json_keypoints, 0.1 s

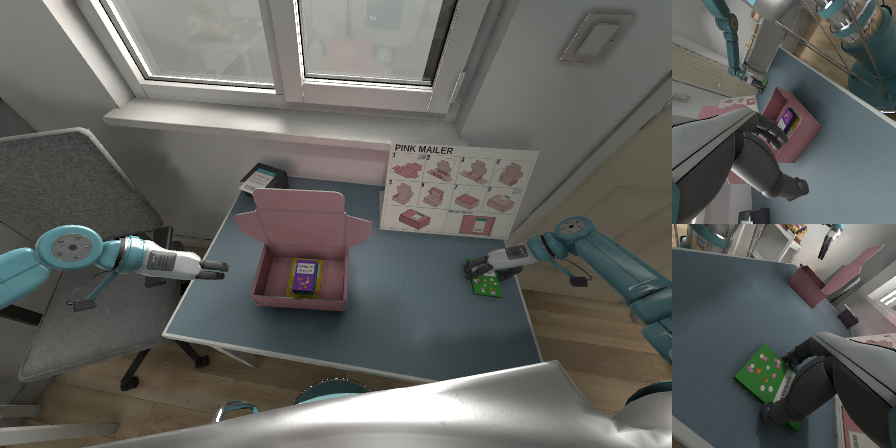R 367 -476 14, 0 0 -100, 26 96 0, 70, tips 15 9 124, 21 95 127, 4 94 125. L 422 248 146, 34 -6 -94, 18 98 1, 62, tips 15 -8 125, 21 -86 125, 4 -85 125. Base. Camera 135 -11 654, 60 -9 -80, -15 -99 0
{"right": {"points": [366.9, -475.6, 134.2, 355.4, -519.2, 14.2, 379.1, -432.1, 14.2], "thumb": [15.4, 9.0, 124.3], "index": [20.9, 95.0, 127.3], "middle": [4.3, 93.6, 124.8]}, "left": {"points": [381.1, 254.8, 258.6, 429.0, 288.4, 146.1, 414.4, 207.9, 145.6], "thumb": [15.3, -8.5, 124.6], "index": [20.7, -85.5, 125.4], "middle": [3.8, -85.0, 125.2]}, "base": [0.0, 0.0, 0.000]}

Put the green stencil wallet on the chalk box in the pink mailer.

{"right": {"points": [366.9, -475.3, 134.0, 357.2, -511.5, 14.1, 376.8, -439.5, 13.9], "thumb": [15.5, 24.2, 123.3], "index": [20.9, 92.5, 127.2], "middle": [4.2, 84.1, 124.9]}, "left": {"points": [381.3, 254.7, 258.6, 429.2, 288.3, 146.1, 414.5, 207.6, 145.6], "thumb": [15.4, -8.3, 124.6], "index": [20.7, -85.7, 125.4], "middle": [3.9, -85.2, 125.3]}, "base": [0.1, 0.2, 0.000]}
